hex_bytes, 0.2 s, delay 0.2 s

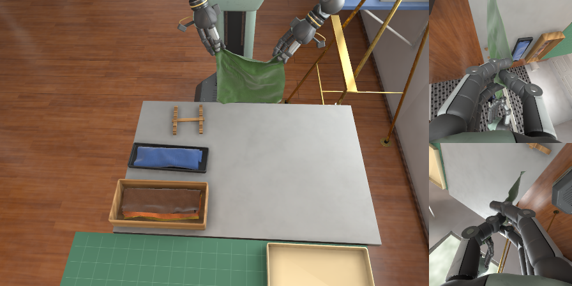R -18 750 875, 33 89 -32, -39 44 81, 0, tips 0 0 142, 23 -8 143, 0 12 151, -23 -5 143. L 207 792 872, -62 76 -21, -4 -30 -95, 0, tips 0 5 144, 23 8 143, 0 -8 150, -23 4 143. Base. Camera 1870, -3 84 54, 100 4 0

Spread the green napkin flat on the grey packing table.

7E883984080B85799AFFB8008008008008008008008008008008008008028167A47D68BE822FFF800800800800800800800800800800800800800800800
